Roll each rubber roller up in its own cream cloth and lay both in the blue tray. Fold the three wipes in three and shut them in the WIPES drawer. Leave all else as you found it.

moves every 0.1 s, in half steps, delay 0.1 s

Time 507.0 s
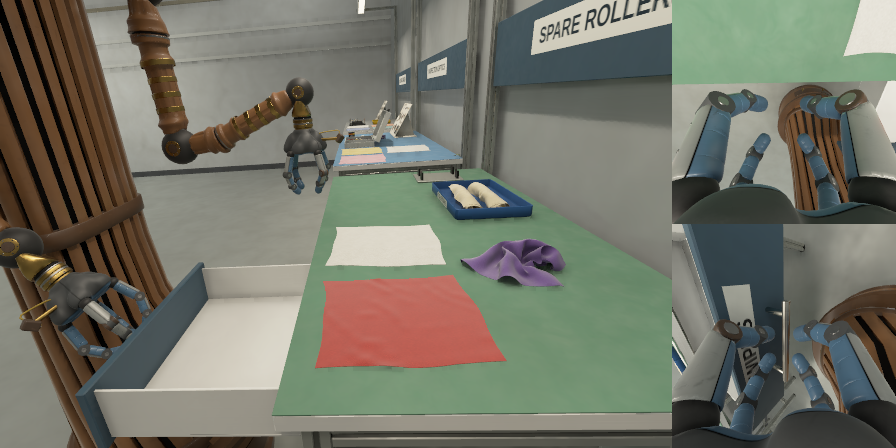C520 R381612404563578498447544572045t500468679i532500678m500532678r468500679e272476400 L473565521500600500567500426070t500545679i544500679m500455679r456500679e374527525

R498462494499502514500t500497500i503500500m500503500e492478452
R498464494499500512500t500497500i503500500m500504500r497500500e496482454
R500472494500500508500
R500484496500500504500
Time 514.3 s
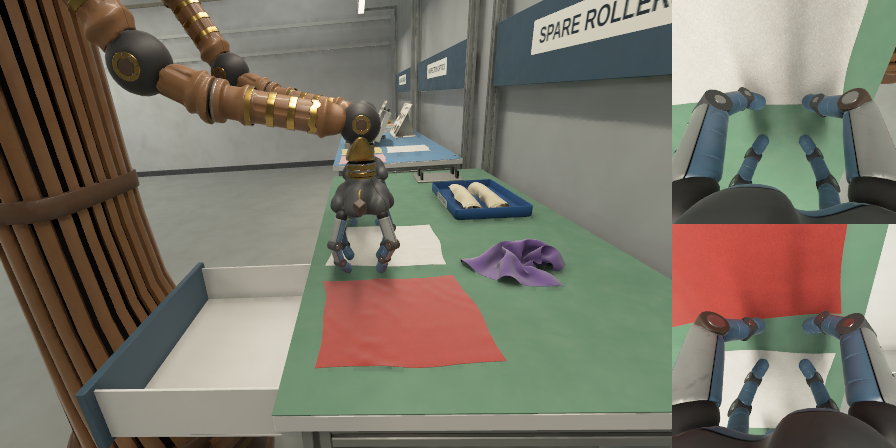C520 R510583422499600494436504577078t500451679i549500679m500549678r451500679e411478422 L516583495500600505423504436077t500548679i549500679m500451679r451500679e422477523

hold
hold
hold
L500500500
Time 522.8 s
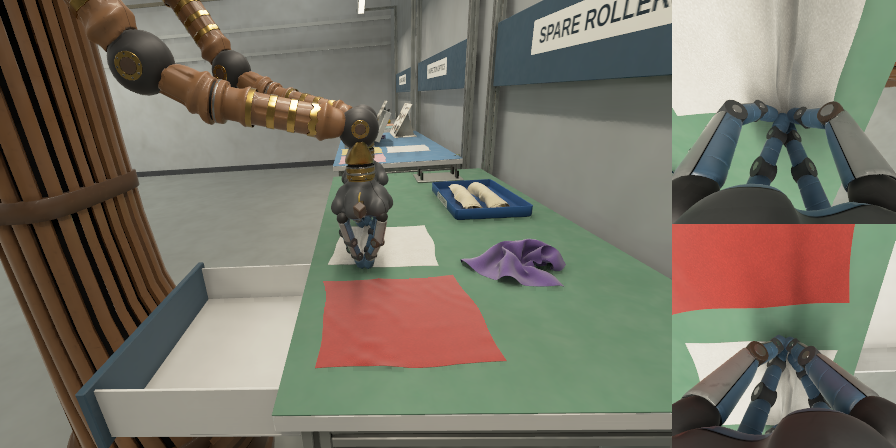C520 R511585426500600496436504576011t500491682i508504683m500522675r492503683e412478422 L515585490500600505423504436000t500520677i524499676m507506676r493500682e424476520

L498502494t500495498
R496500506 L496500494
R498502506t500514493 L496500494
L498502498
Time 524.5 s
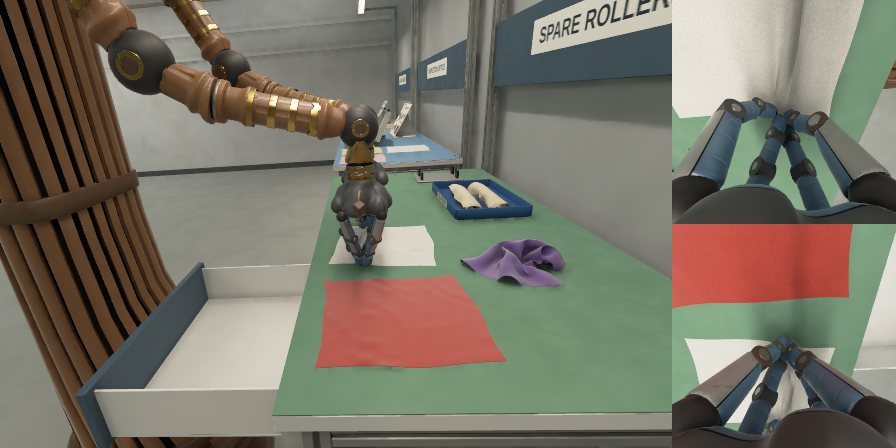C520 R510585428500600496435503576007t500494682i506506682m500520674r492505683e412478423 L515585488500600505424504436000t500513682i529500679m507500679r493497683e424476520

Lt500488493i491500497m493508497r515503493
Lt500483489i484500493m493516491r523503488
Lt500480487i481500491m492522487r528503484
hold
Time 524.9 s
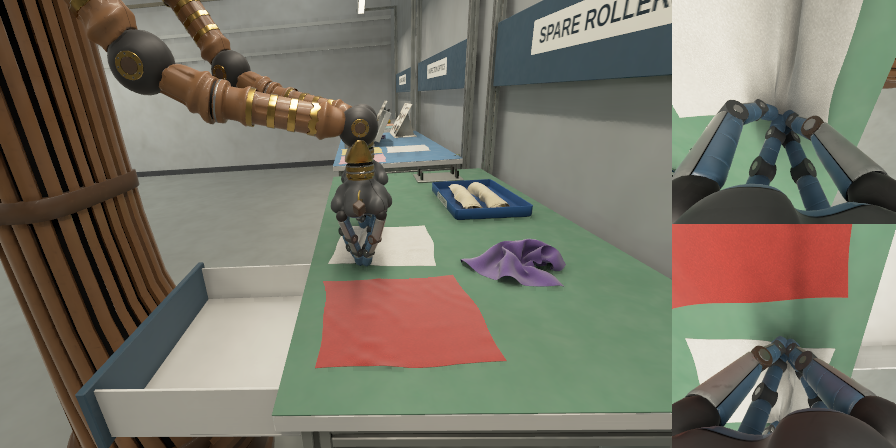C520 R510585428500600496435503576007t500494682i506506682m500520674r492505683e412478423 L515585488501600505424504436000t500511683i525500678m508500679r494497682e424476520

Lr526503485
hold
Rm500492496
hold
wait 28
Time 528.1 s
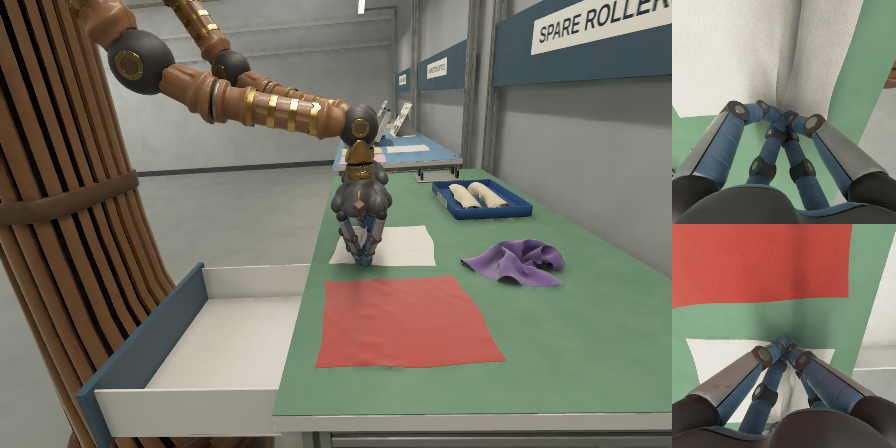C520 R510585428500600496435503576006t500494682i506507682m501520674r492505683e412478423 L515585488501600505424504436000t500511682i523501677m509501678r496497681e424476520

hold
hold
hold
R498492500 L496494500
R498488500 L496488500
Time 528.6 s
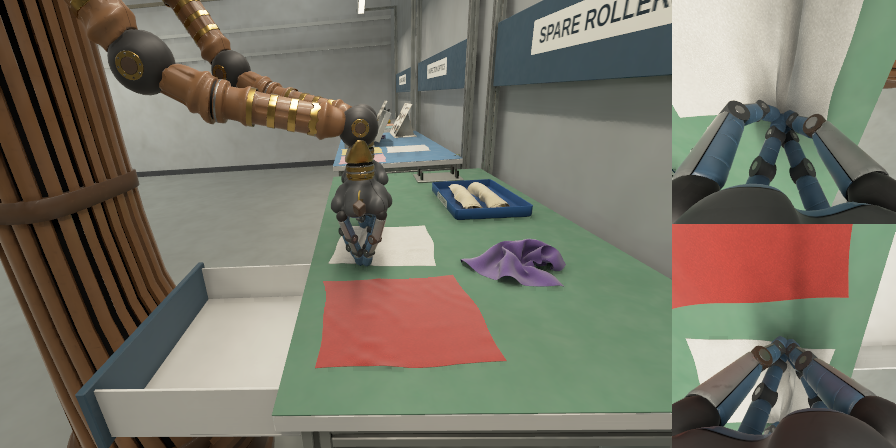C520 R510585428500600496435503576006t500494682i506507682m501520674r492505683e412478423 L515585488501600505424504436000t500511682i523501677m509501678r496497681e424476520

R498486500 L498486500
R498486500 L498486500
R498486500 L498486500
R498488498 L498488500
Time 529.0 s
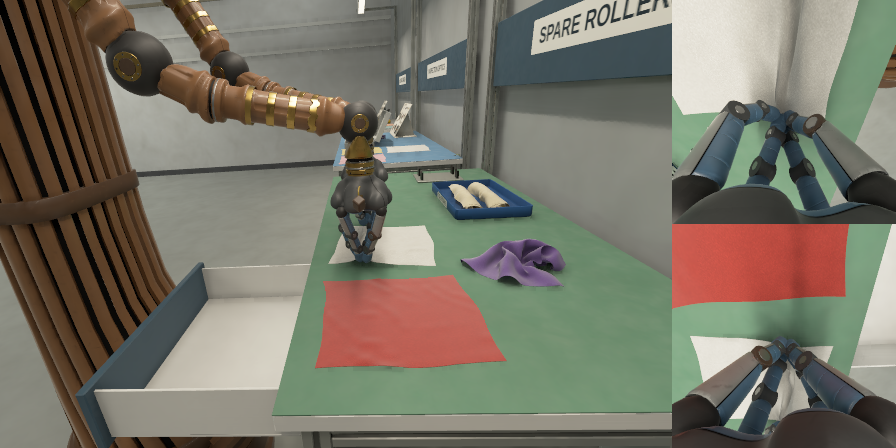C520 R510583428500600496435503576006t500494682i506507682m501520674r492505683e411479423 L515583489501600505424504436000t500511682i523501677m509501678r496496681e422477520

R498488498 L498488498
R498486500 L498486498
R498486500 L498486500t500481488m491514487r520504484
R496488500 L498488500t500487492i493499497m491505493r511504490
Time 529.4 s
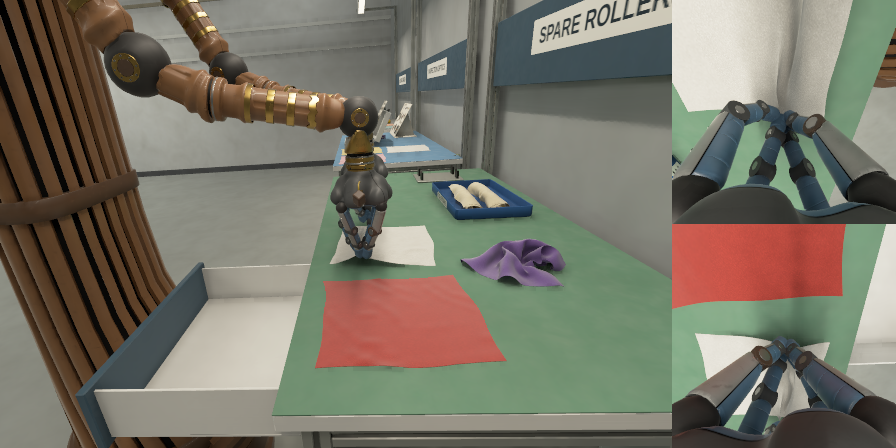C520 R510580428500600496435503576006t500494682i506507682m501520674r492505683e410479423 L515580488501600505424504436000t500511682i523501677m509501678r496496681e421477521

L498492500t500493495i501500500m492497497r503504494
Lt500494496m492498498r504505495
Lm493499499r504506497
hold
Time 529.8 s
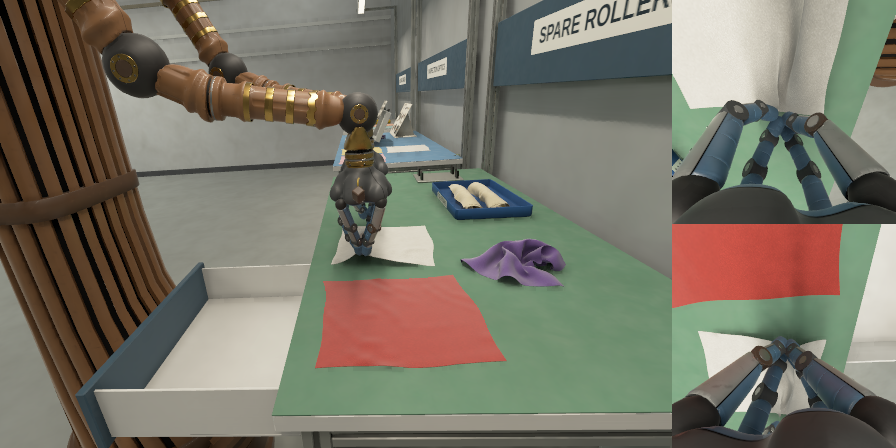C520 R510578428500600496435503576006t500494682i506507682m501520674r492505683e409479423 L515578489501600505424504436000t500509680i525500677m508496677r493494679e421478521

Lt500496497
Lt500496498
Lt500499500i502500502m493497502r500506500
R496498498 Lt500499500i499499502r499506500
Lm494497502
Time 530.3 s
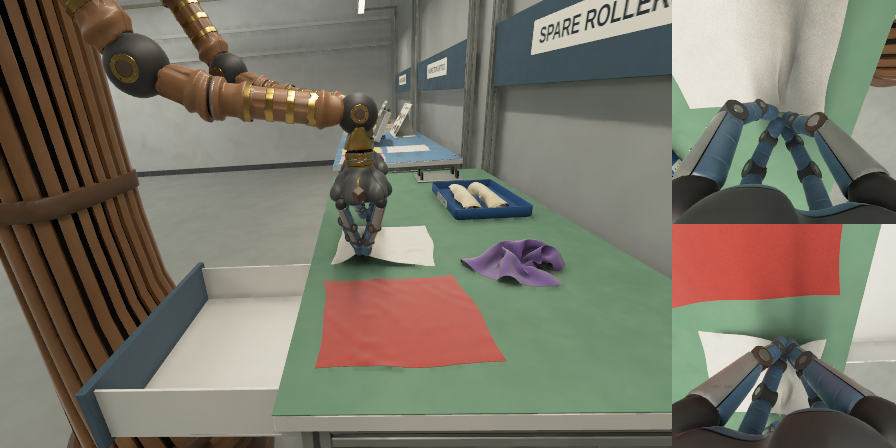C520 R510578428500600496435503576006t500494682i506507682m501520674r492505683e409479423 L515579488501600505424504436000t500510680i526501678m507494677r491496680e421478521

Li495500500
R498498500 Li494500499
Li494500500m497499500
Li495500500m497498500
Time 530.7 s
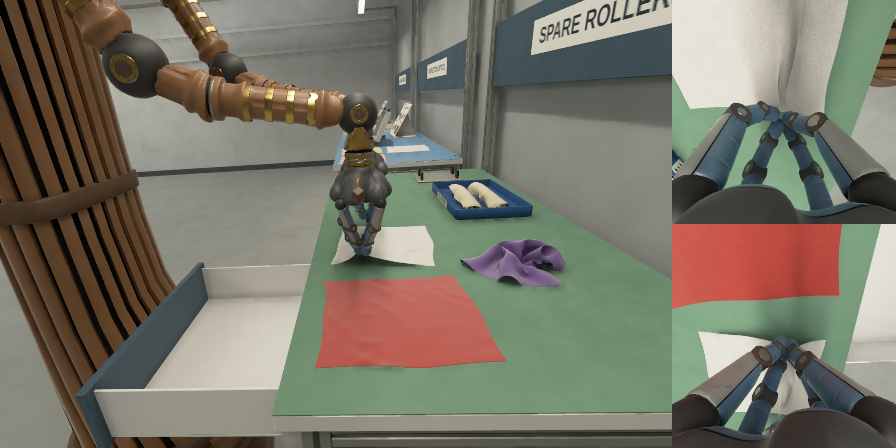C520 R510578428500600496435503576006t500494682i506507682m501520674r492505683e409479423 L515579488501600505424504436000t500511681i521500679m504492679r489498681e421478521

Li494500500m497498500
Li493500499m498498500
Li493500499m498498500
Li493500499m499498500
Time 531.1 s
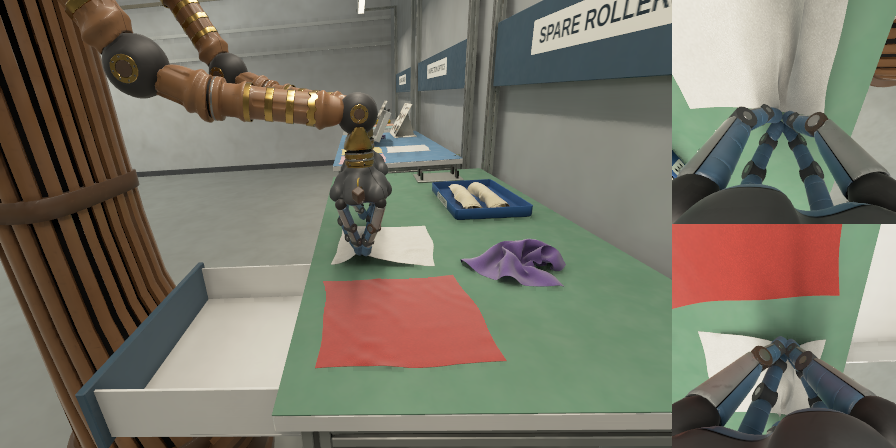C520 R510578428500600496435503576006t500494682i506507682m501520674r492505683e409479423 L515579488501600505424504436002t500511681i516500680m503490679r489498681e421478521

Li493499499m499498500
Li492499499
Lt500498498i495500498m499500499r502502498
Lt500495497i492500495m499505497r506502496
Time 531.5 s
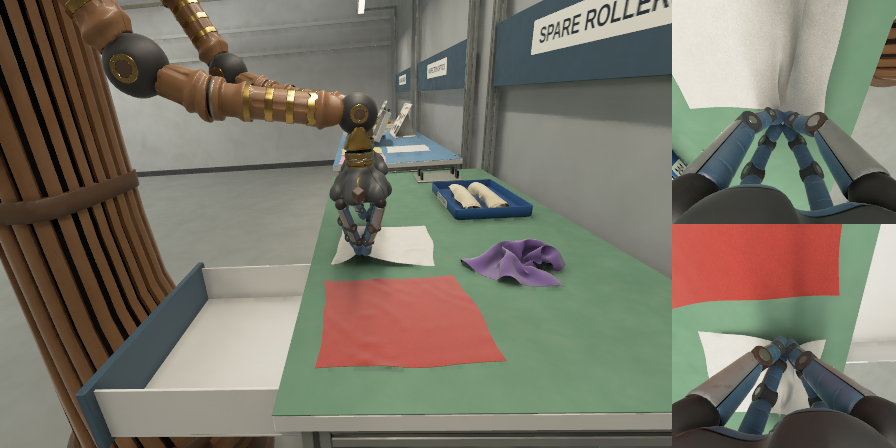C520 R510578428500600496435503576006t500494682i506507682m501520674r492505683e409479423 L515579488501600505424504436005t500511681i513500681m502486680r489498680e421478521

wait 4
Li494499496
hold
Lr505502497
Lt500496497
hold
Li494499497
hold
Lt500496498r504501497
hold
Lt500497498
Lr504501498
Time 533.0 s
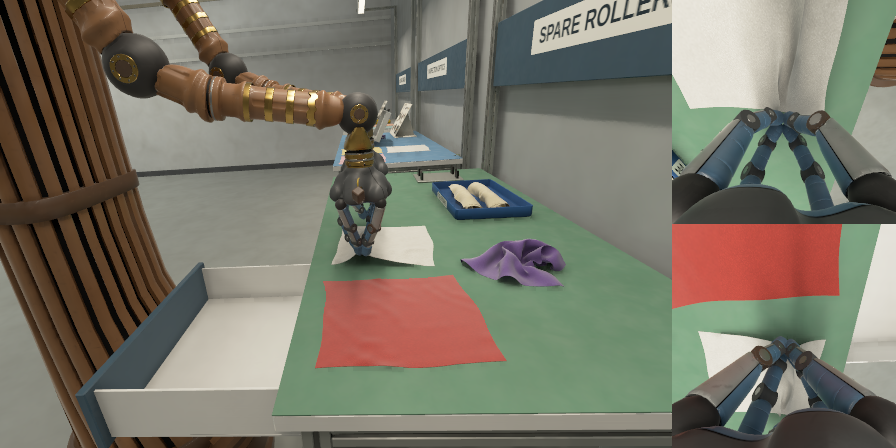C520 R510578428500600496435503576006t500494682i506507682m502520674r492505683e409479423 L515579488501600505424504436004t500510679i512500679m502487679r489498679e421478521

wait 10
Li495499497
hold
hold
hold
hold
hold
hold
hold
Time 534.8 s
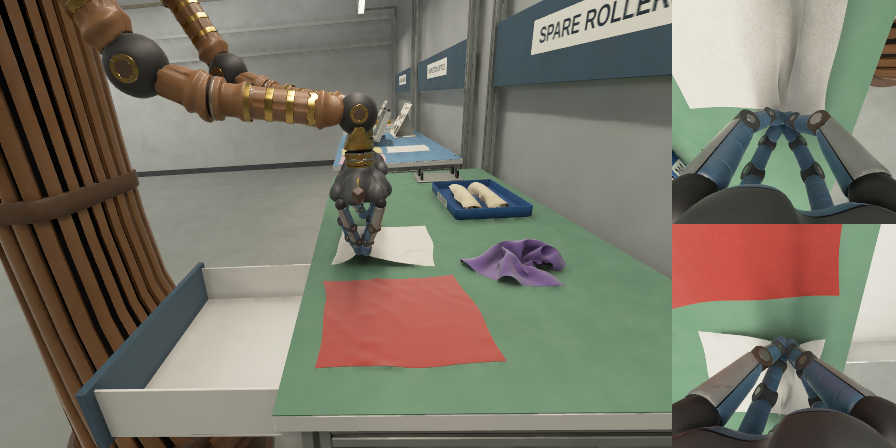C520 R510578428500600496435503576006t500494682i506507682m502520674r492505683e409479423 L515579488501600505424504436004t500510679i512500679m502487679r489498679e421478521

hold
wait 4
L498500500t500499499i496499498m499504498r502501499
L498502502t500509501i506499500m499494500r491501501
L498502504t500524501i521499500m499479500r475500501
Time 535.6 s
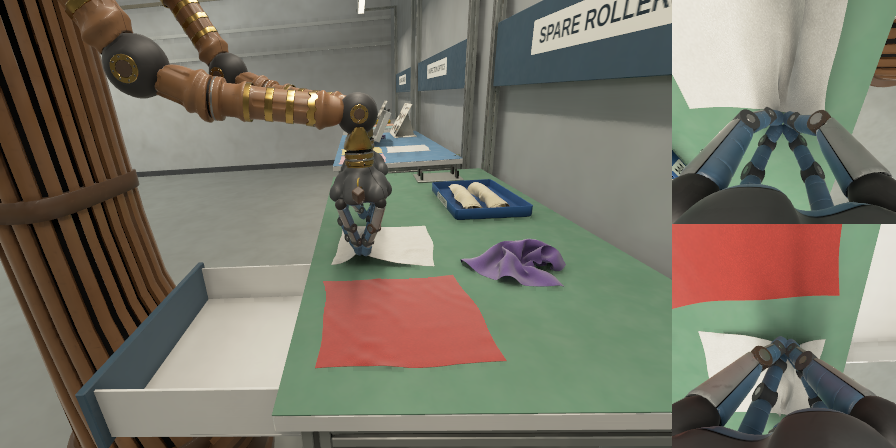C520 R510578428500600496435503576006t500494682i506507682m502520674r492505683e409479423 L515579489501600505424504436004t500511679i512500679m502487679r489498679e421477521

L498502504t500532501i528499500m500474500r468500501
Lt500525499i525500500m500476500r474500500
L498502502t500512499
L498502504t500502499i506500500r495501499
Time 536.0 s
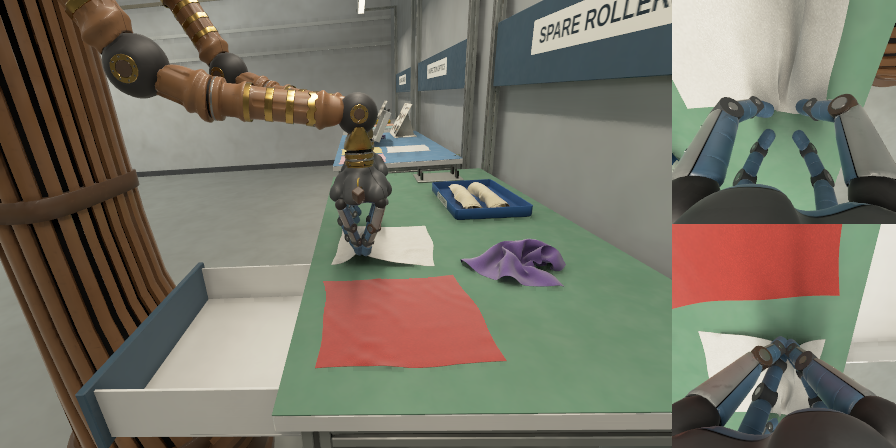C520 R510578428500600496435503576006t500494682i506507682m502520674r492505683e409479423 L515580489501600505423504436057t500541680i536499679m501465678r462499679e421477521

L498502504m500498501r499501500
L498502502i500501500r501501500
L498502502t500499500m499501500
L498502502t500499500m499501500
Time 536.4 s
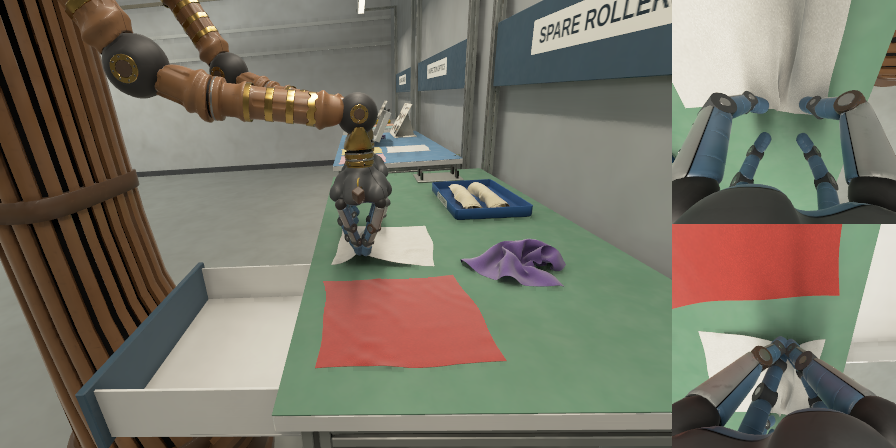C520 R510578428500600496435503576006t500494682i506507682m502520674r492505683e409479423 L516580490501600505424504436065t500543679i542499679m501458679r457499679e422477521

L498502504t500499500r501500500
Lt500499500i499500500
L498500502t500499500r501500500
L498502502
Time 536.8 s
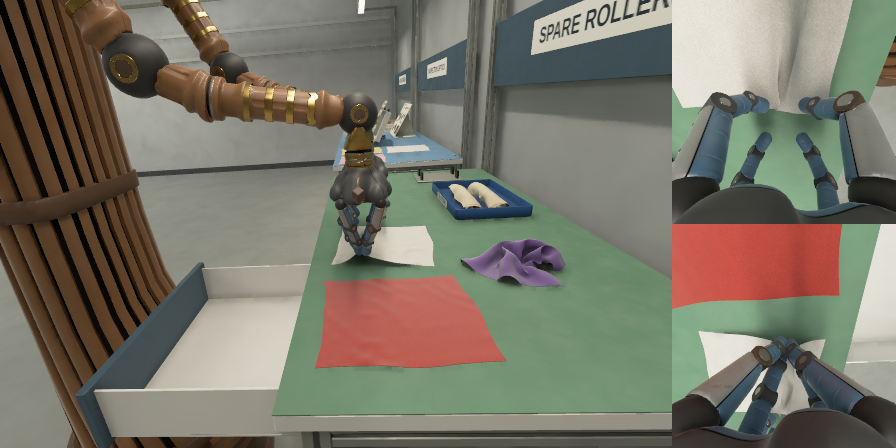C520 R510578428500600496435503576006t500494682i506507682m502520674r492505683e409479423 L516581490501600505424504436064t500542679i542500679m500459679r458500679e422477521

L498502504
L498502502
L498504500
L498504500
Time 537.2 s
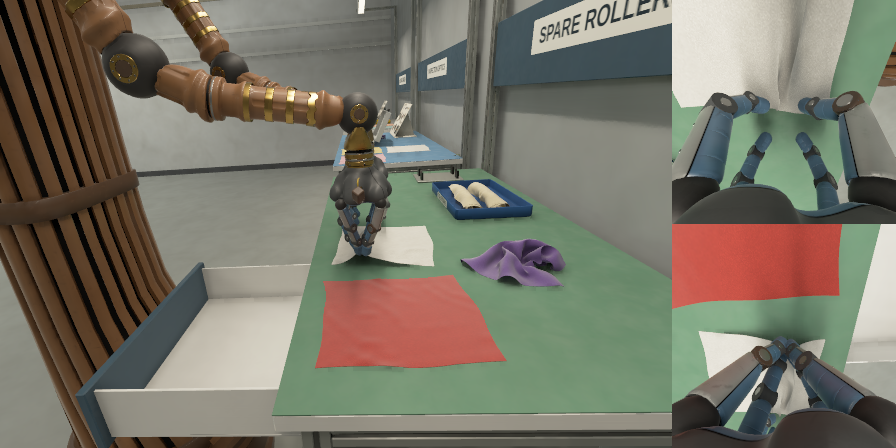C520 R510578428500600496435503576006t500494682i506507682m502520674r492505683e409479423 L516582491501600505424504436063t500541679i541500679m500459679r459500679e422477521

L498504500
L498502500
L498502500
L498504500
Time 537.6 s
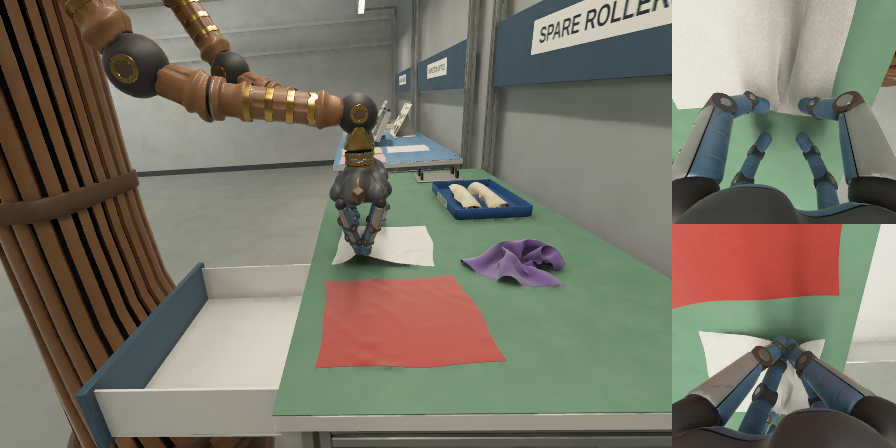C520 R510578428500600496435503576006t500494682i506507682m502520674r492505683e409479423 L516584491501600505424504436063t500541679i541500679m500459679r459500679e423477521

L498504500
L498504500
hold
L496502500
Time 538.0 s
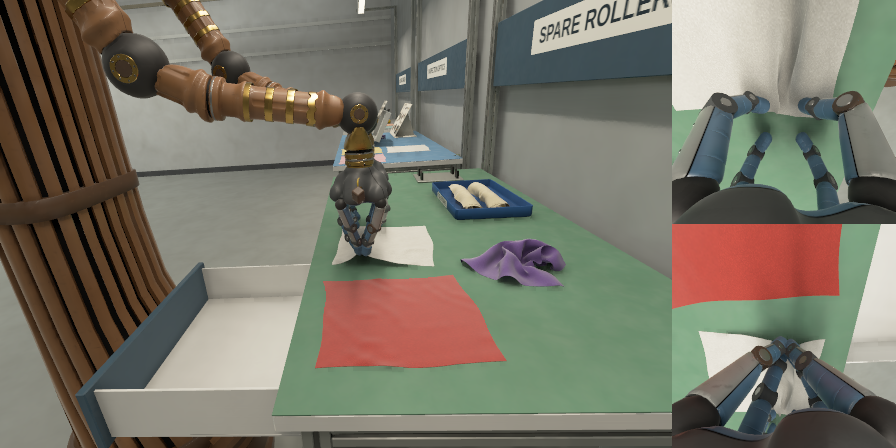C520 R510578428500600496435503576006t500494682i506507682m502520674r492505683e409479423 L516585491501600505424504436063t500541679i541500679m500459679r459500679e423476521

hold
hold
hold
hold
hold
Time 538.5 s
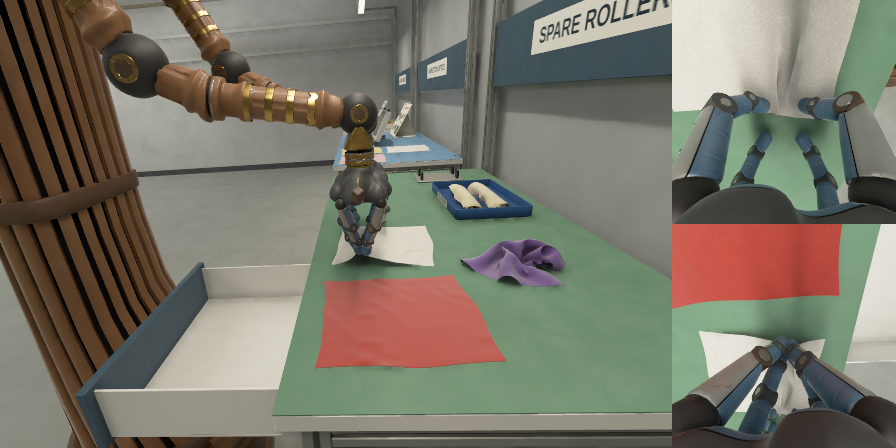C520 R510578428500600496435503576006t500494682i506507682m502520674r492505683e409479423 L516585491501600505424504436063t500541679i541500679m500459679r459500679e423476521

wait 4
L498500500
hold
L498500500
hold
L498502500
hold
L496502500500500500500
hold
hold
Li501501501
Lt500499500i500501501m500502500r502500500
Lt500498499i498500499m500503499r503500499
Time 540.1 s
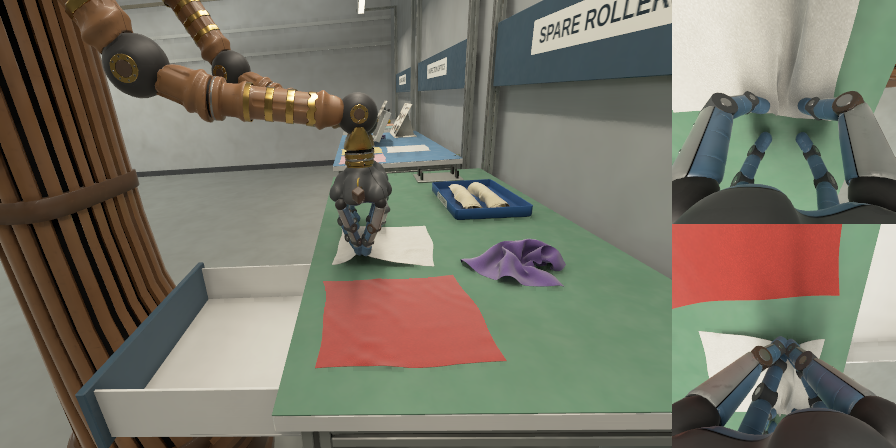C520 R510578428500600496435503576006t500494682i506507682m502520674r492505683e409479423 L516586491500600505423503436062t500541679i540500679m500459679r459500679e423476521

L496500498t500496499i495500498m500506498r506500498
L496500496t500496499i495500498r506500498
L498500496r503500499
L498498496i497500500m500503500r503500500
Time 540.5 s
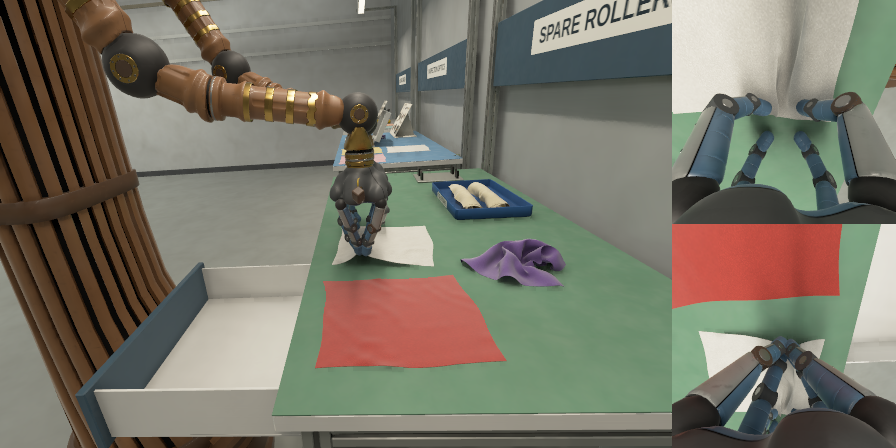C520 R510578428500600496435503576006t500494682i506507682m502520674r492505683e409479423 L515586490500600505423503436053t500537678i536500677m500464677r465500677e423476521

L498500496t500498500m500502500
Li498500500m500502500r502500500
L498500498t500498500i498500500m500502500
L498500496i498500500r502500500
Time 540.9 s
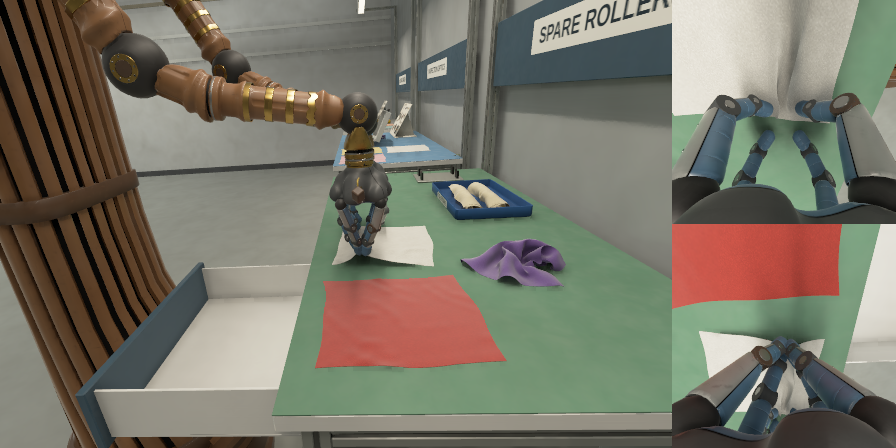C520 R510578428500600496435503576006t500494682i506507682m502520674r492505683e409479423 L515586490500600505423503436049t500535678i534500677m500467677r467500677e424476520

L498502496t500498500m500502500
L498502496i498500500r502500500
Lt500499500m500502499r502500499
L498500496t500499500
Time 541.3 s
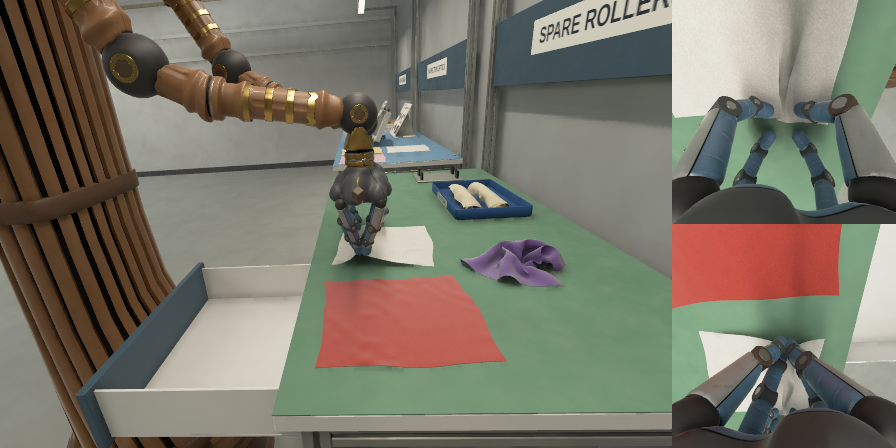C520 R510578428500600496435503576006t500494682i506507682m502520674r492505683e409479423 L515586489500600505423503436045t500533677i532499677m500468677r468500677e424476520

L498500496i499501500
L498500496i499501500m500501500
L498500496r501500500
L498500496
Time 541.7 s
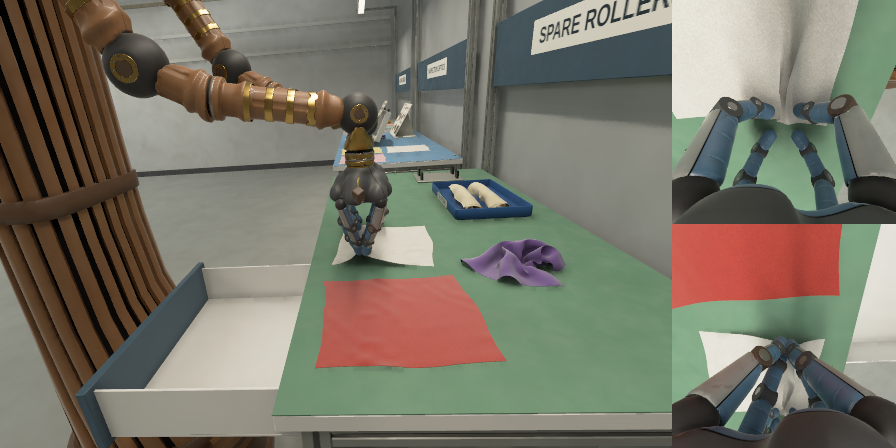C520 R510578428500600496435503576006t500494682i506507682m502520674r492505683e409479423 L515586488500600505423503436042t500531677i530499677m500470676r469500676e424476520

L498502494m500501500
Lt500500501i500501500
hold
Lr501500500
Lt500501501i500501500m500501500
